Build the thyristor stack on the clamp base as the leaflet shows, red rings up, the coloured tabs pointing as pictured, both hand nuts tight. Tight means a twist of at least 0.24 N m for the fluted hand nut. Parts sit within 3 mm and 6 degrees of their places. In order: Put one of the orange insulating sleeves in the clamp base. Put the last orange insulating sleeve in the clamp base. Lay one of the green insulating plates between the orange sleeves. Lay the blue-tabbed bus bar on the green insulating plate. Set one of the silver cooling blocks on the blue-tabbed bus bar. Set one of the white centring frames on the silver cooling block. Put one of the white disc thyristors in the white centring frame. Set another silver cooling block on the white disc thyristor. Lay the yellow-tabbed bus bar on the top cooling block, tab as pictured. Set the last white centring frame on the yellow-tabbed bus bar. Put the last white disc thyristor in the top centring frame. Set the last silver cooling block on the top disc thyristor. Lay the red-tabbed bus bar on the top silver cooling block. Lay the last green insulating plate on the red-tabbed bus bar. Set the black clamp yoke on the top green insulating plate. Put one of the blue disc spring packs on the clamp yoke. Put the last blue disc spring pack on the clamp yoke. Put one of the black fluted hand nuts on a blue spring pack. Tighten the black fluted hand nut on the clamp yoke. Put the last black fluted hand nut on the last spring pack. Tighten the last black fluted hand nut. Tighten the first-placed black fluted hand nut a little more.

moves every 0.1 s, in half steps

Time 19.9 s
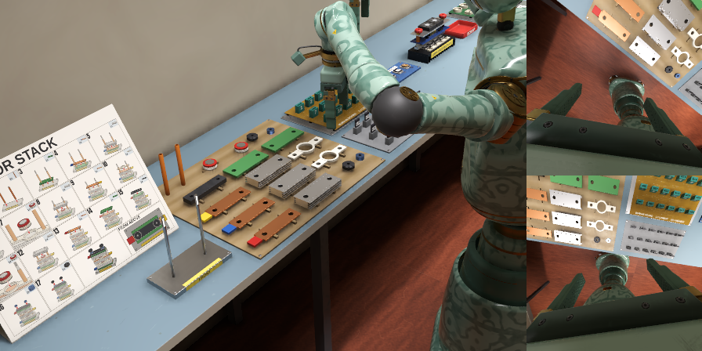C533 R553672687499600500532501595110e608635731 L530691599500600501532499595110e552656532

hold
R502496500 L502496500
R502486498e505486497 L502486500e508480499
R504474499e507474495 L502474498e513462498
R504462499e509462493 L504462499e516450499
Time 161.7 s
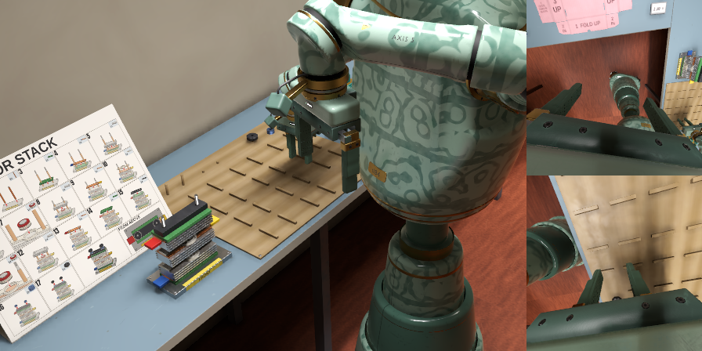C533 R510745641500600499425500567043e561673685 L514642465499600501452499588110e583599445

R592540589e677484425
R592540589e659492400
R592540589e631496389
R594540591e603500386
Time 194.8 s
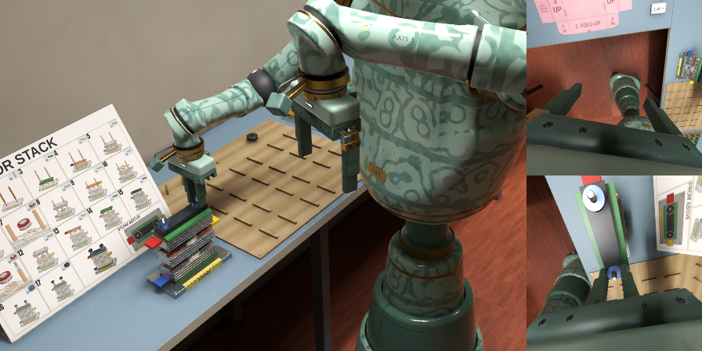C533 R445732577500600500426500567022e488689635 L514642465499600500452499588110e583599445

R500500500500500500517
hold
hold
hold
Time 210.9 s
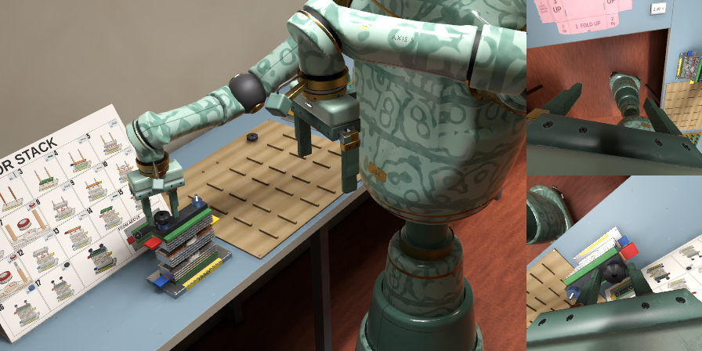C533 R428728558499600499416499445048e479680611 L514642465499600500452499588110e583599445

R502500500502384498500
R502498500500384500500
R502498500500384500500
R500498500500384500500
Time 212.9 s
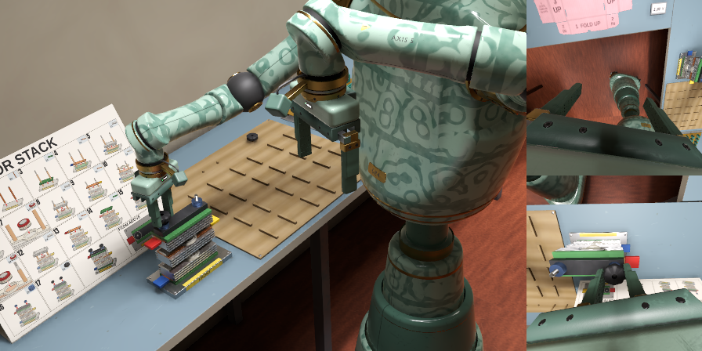C533 R429728557500600500442500419034e478679611 L514642465499600500452499588110e583599445

R499498504500618502500
R499498504499620504500
R501498504499618504500
R501498504500618502500
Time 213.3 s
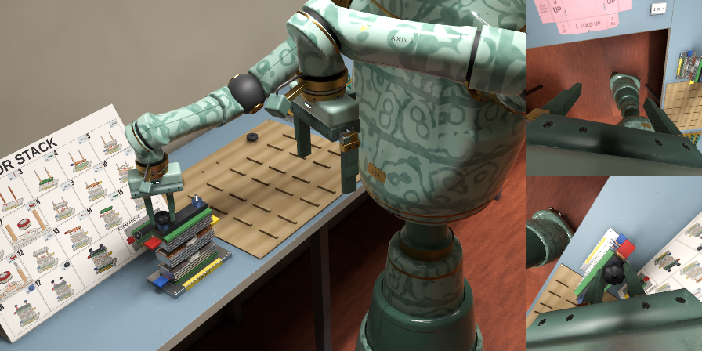C533 R428728557499600500400499492034e478680610 L513642465499600501452499588110e583599445

R501498504500618502500e510508490
R503498505502616502500
R503498505502618502500
R503498505502618500500
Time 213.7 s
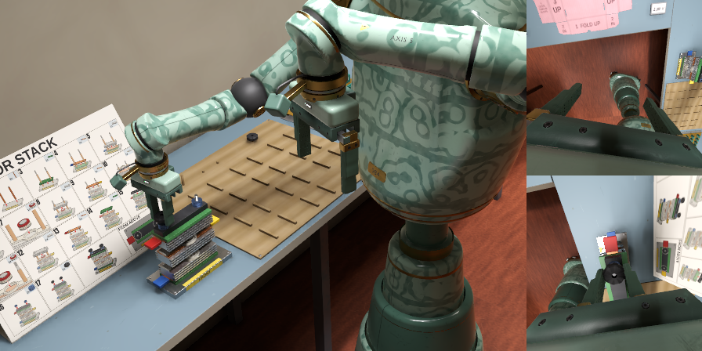C533 R428728558500600501429499570033e480681608 L513642465499600500452499588110e583599445

R502498502500618502500
R502496502500618502500
R504496503500618502500
R504496503500618502500
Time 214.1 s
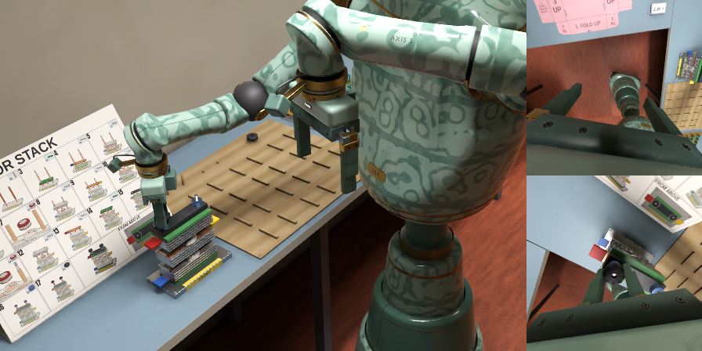C533 R428729558501600501507499600033e481683606 L513642465499600501452499588110e583599445

R504496503500618502500
R502496502500616502500
R502496502500618502500
R502496500500618502500
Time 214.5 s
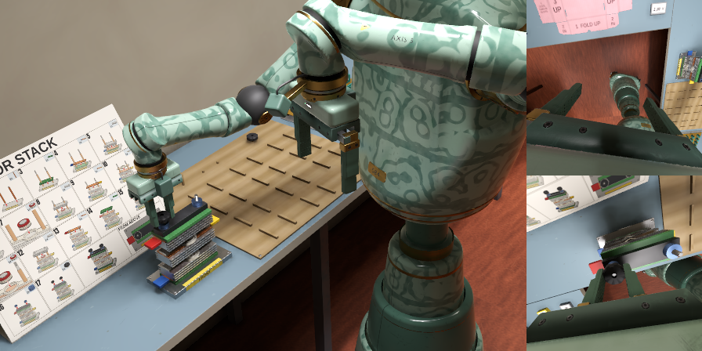C533 R428729558502600500580498560033e483684603 L513642465499600500452499588110e583599445

R502496500500610502500
R502496500500572502500
hold
hold
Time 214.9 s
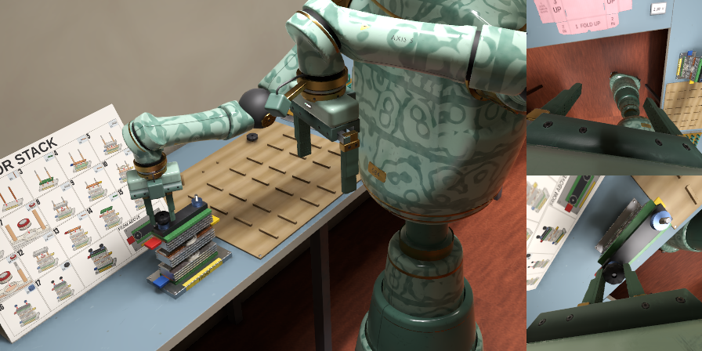C533 R429729558502600500598498521033e485685601 L513642465499600500452499588110e583599445

R502496502500500502500
R502496502500492502514
R502496502500452502500
R504498501500408502500
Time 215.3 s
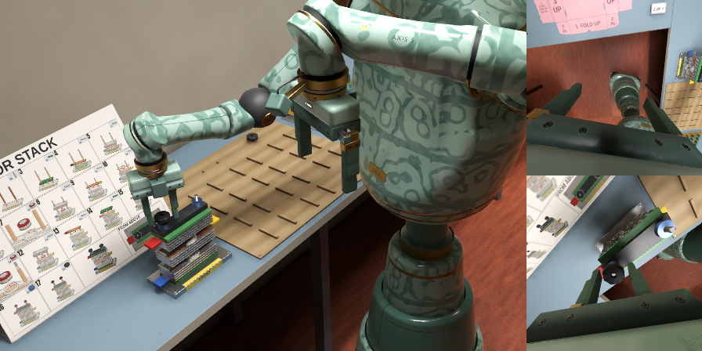C533 R429728558501600500590499543047e485685602 L514642465499600500452499588110e583599445

R502500500500388500500
R500500500500384498500
R500498500500386498500
R502500502500384500500
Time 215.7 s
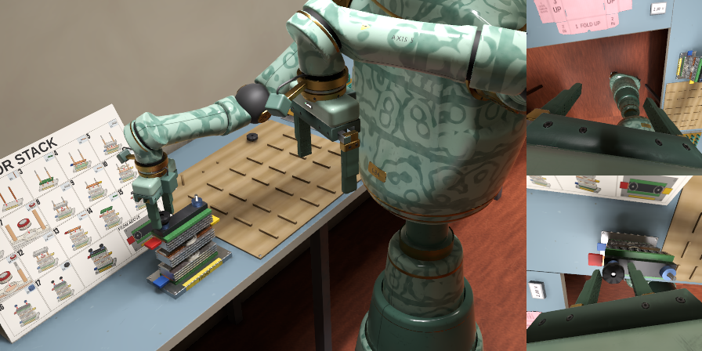C533 R429728558501600501528499596047e483684604 L514642465499600500452499588110e583599445

R500500502500384500500
R500500502502384498500
R500498500500384498500
R502498500500382498500
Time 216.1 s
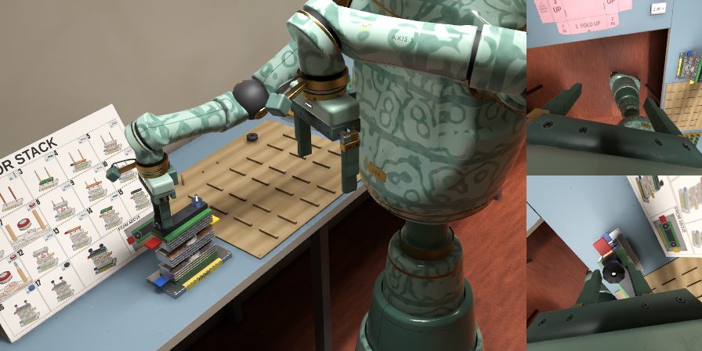C533 R429728558500600501446499584047e481682607 L514642465499600500452499588110e583599445

R500498500500384500500
R500500500500386500500
R500500500500384498500
R500498500500384498500
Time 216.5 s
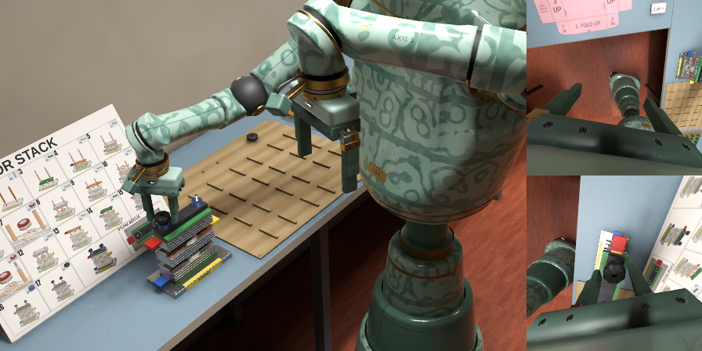C533 R429728558500600501401499515047e480681609 L514642465499600500452499588110e583599445

R500498500500384500500
R502500500500382500500
R502500500500384500500
R502498500500384498500
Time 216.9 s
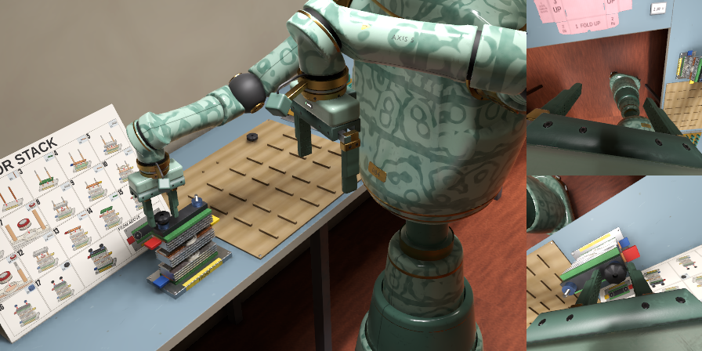C533 R429728558499600500424499435047e479680611 L514642465499600500452499588110e583599445

R500498500500384498500
R500500500500384500500
R500500500500386500500
R502498502500384500500
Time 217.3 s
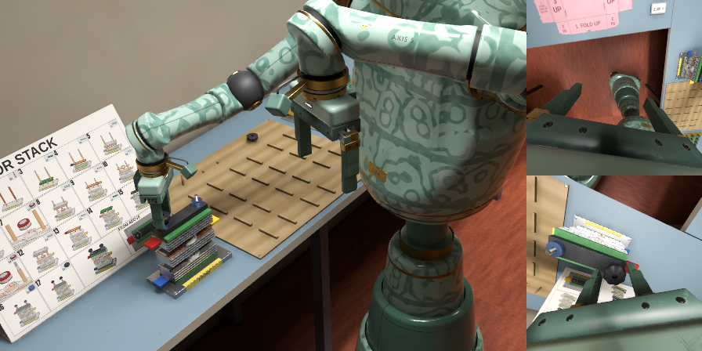C533 R429728558500600499498499400047e478679612 L514642465499600500452499588110e583599445

R502498502500384500500
R500500500500384498500
R500500500500384498500
R502498500500390500500
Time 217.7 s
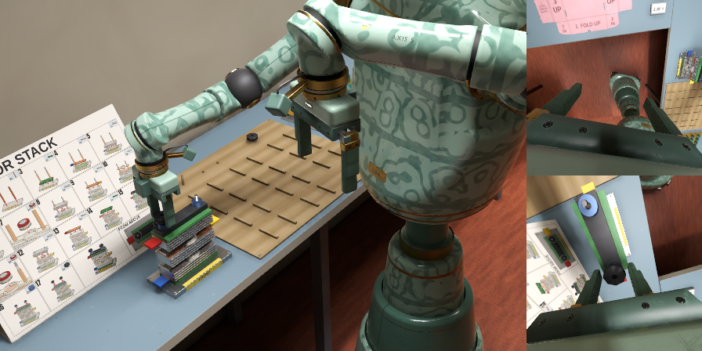C533 R429728558501600499574499432047e477677612 L514642465499600500452499588110e583599445

R502498500500432500500
R500498500500482500460
R500500500500544500460
R500500500500590500460
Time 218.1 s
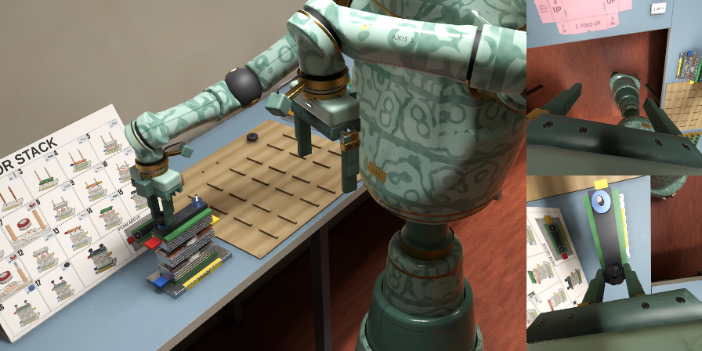C533 R429728558500600499572499430033e477677612 L514642465499600500452499588110e583599445

R500500500500612502490
R500500500500616502490
R500500500500616502490e507510497
R500500502500616502500
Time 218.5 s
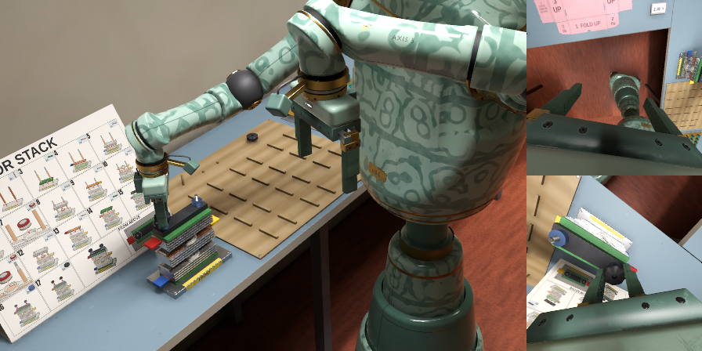C533 R429728558500600499496499400033e477678612 L514642465499600500452499588110e583599445

R500500502500616502500
R500500502500616502500
R499500504499616504500
R499498504499616504500
